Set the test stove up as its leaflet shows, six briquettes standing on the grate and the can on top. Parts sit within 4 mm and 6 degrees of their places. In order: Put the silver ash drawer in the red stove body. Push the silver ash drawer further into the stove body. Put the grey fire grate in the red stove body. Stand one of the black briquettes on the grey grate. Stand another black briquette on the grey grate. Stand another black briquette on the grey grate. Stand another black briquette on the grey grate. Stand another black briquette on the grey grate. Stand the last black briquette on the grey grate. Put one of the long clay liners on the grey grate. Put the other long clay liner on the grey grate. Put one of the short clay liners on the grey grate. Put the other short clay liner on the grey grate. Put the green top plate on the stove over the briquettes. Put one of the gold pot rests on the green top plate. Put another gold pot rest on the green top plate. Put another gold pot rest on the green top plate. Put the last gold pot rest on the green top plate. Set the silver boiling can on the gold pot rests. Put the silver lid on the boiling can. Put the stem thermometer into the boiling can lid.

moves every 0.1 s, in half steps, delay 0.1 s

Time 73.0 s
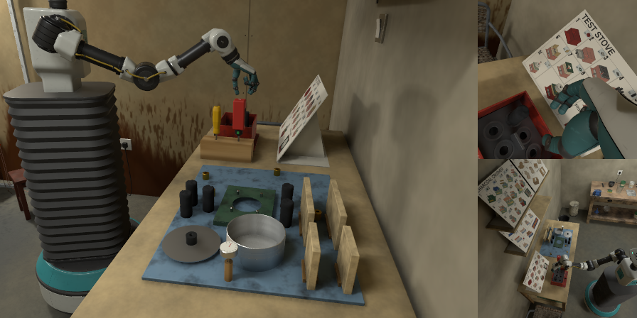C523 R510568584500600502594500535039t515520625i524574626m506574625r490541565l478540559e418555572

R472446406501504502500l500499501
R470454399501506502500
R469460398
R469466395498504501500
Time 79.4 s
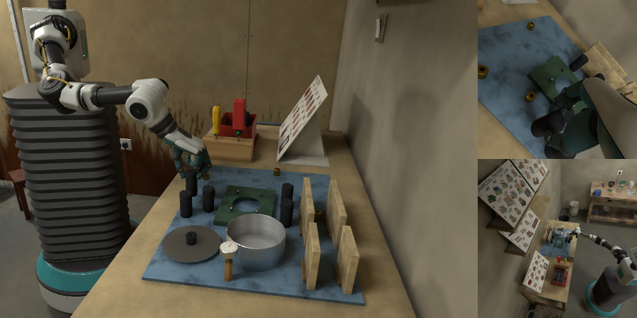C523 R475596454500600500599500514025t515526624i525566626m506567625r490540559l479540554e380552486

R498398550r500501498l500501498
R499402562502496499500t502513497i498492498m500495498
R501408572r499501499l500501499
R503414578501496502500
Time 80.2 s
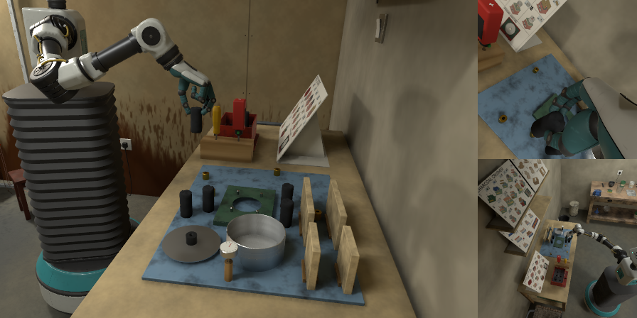C523 R477559481500600500598500519025t515526624i524566626m507567625r490542556l478542551e381545484

R511446601500494500500
R512452603500494500500
R516458605500494500500
R519464606500494500500
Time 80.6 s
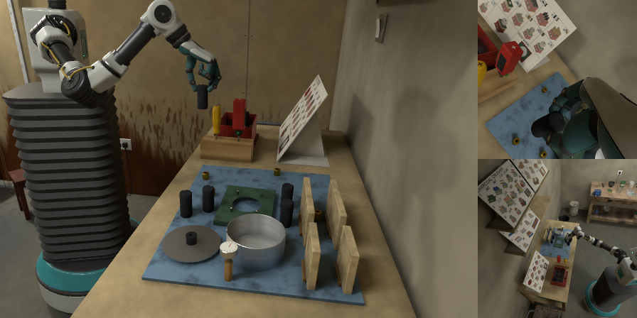C523 R479548502500600500597500523025t515526624i524566626m507567625r490542556l478542551e396552497

R521472609500494500500
R526478608500494500500
R529486609500494500500
R531492609500494500500
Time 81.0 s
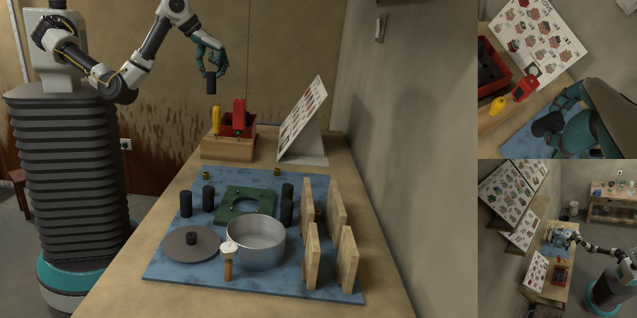C523 R484542524501600500596499526025t515526624i524566626m507567625r490542556l478542551e411555520

R535502607500494500500
R538508605500494500500
R540516601
R542524600500496500500
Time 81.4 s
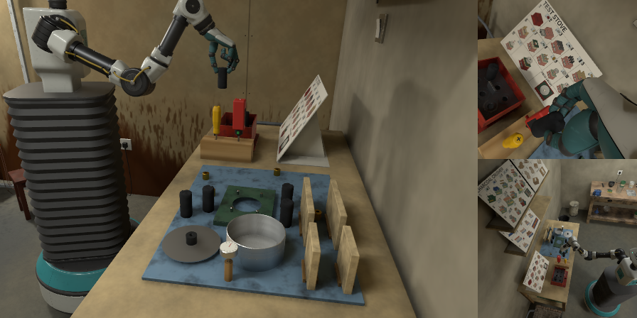C523 R492543547500600501595500531025t515526624i524566626m507567625r490542556l478542551e419555544

R541534598500494500500
R541542591499494498500
R540552587499496498500
R539562582499496498500
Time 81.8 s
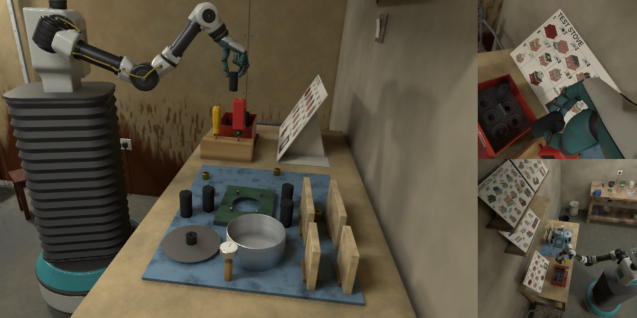C523 R502551567499600501594500534025t515526624i524566626m507567625r490542556l478542551e420553562

R534572571501496497500
R529582560501496497500
R519586542t500513497i499492498r500501500
R511582524
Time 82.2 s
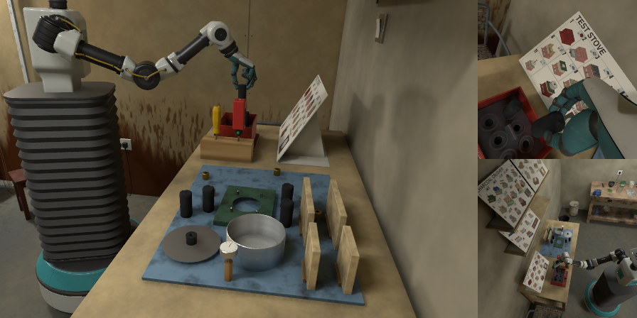C523 R509564582500600500593500537025t515526624i524566626m507567625r490542556l478542551e418554571

R503570508
R499550503
R497526502
R497508502
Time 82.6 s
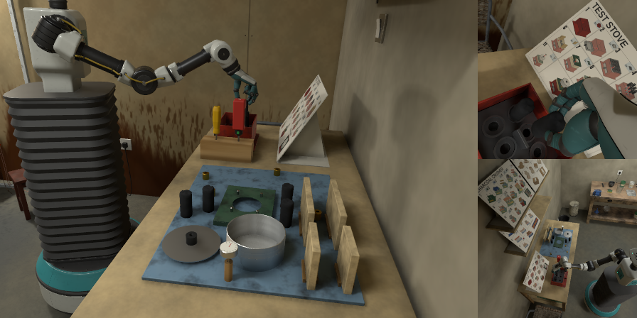C523 R512581586500600500593500537025t514526624i524565626m507567625r490543556l478542551e415559572

hold
Rt503513497m499495498
hold
hold
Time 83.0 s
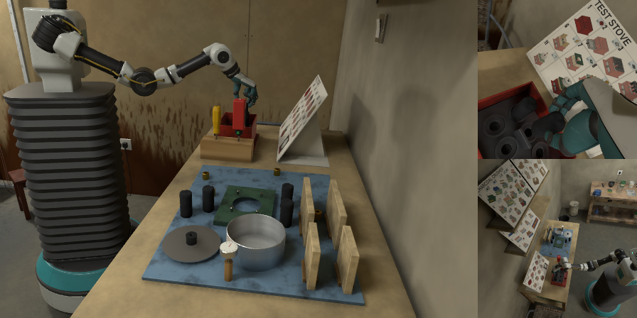C523 R512583586500600500593500537025t514526624i524565626m506567625r490543556l478542551e415560572

hold
R497496499
hold
hold
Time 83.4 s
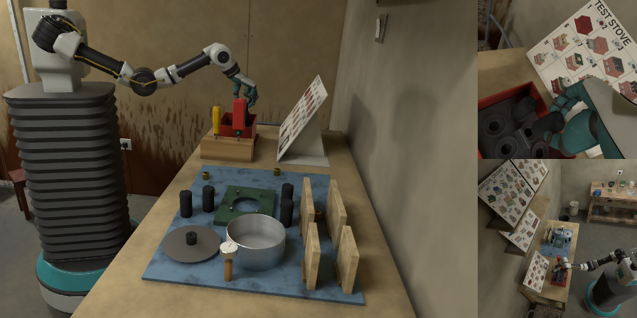C523 R512583586500600500593500537024t515526624i524565626m506566625r490543556l478542551e415560572

hold
R497508499501500502500
R499520498504500502500
R499526498506500501500
R499524498
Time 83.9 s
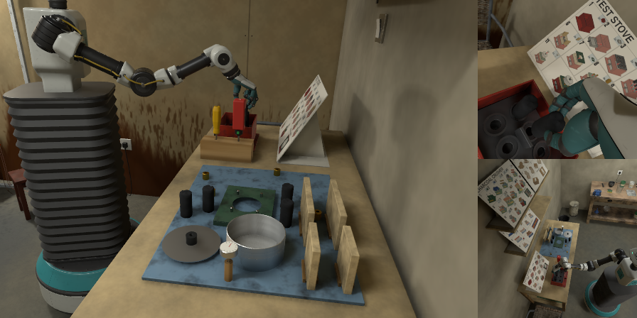C523 R512586586499600502593500537024t515526624i524565626m506566625r490543556l478542551e415561571

R497528499
R497530502
R497526502
R498516501t501513497m500496499
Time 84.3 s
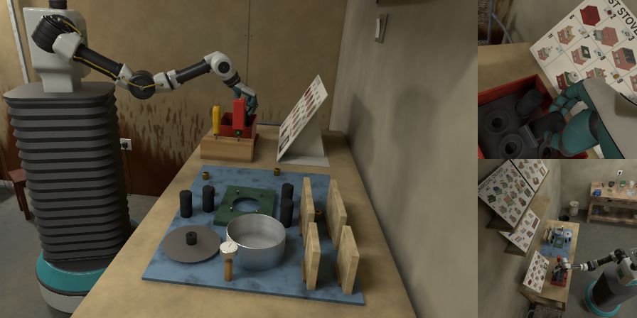C523 R512592585499600503593500537024t515526624i524565626m506566625r490543556l478542551e413563570

R498508501
R497506502
hold
hold
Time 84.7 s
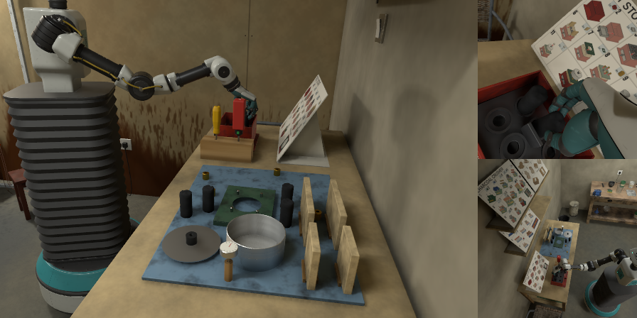C523 R512596585499600503593499537025t514526624i524565626m506567625r490543556l478542551e413564570

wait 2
Rt501509498i499494498m500497499
Rt500503500i500498500m500499500
Rt500499500i500501500m500501500
Rt500497500i500503500m500503500
Rt500495500i500505500m500505500
Rt501493499i499510499m500508500r500499502l501498503
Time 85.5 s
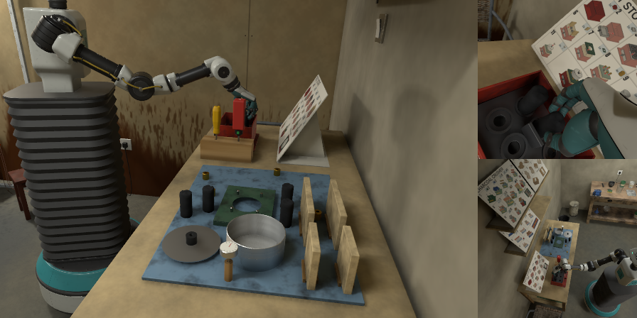C523 R512596586499600503593499537028t514524625i524567626m506568625r490543556l478542551e413564570

Rt501496499i499506499m500504500r500498506l500499503
Rt501499500r500499504l500499504
R498492501l500499502
R498474501m501500500r500500502l501498504
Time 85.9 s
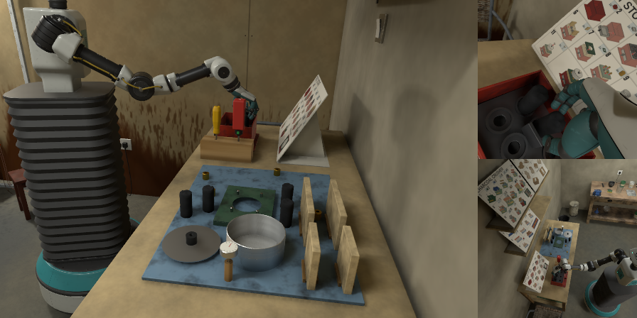C523 R512596585499600503593499537040t515519624i523574625m506574625r490541561l478541554e413564570

R497452499
R494428492500502500500r500500502l501499504
R492414481500504500500r500500502l500500502
R488408462500510500500r500500502
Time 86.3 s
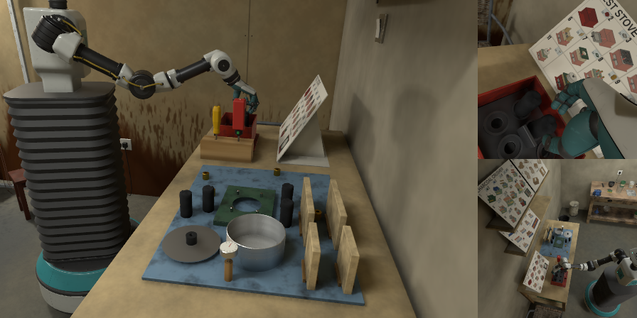C523 R512587585499600503593499537039t515520625i523574625m507574625r490541563l479539558e414562570

R483410444500514500500r500500502
R479420430498518501500
R476428422499520503500r500499501
R476436415499522503500r500499501
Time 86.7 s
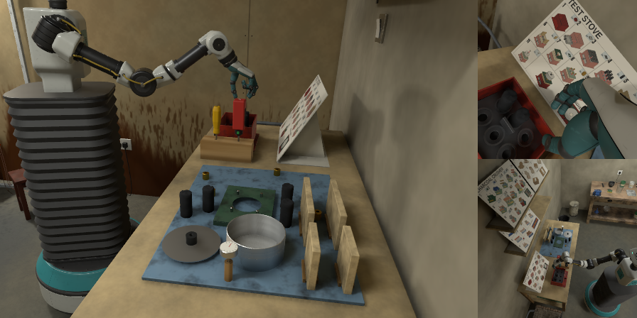C523 R509569573500600503596499528039t515520625i523574625m507574625r490541565l478539559e417559565

R475442410500522500500
R473450407498524501500
R472460406498524501500
R471464401498526501500
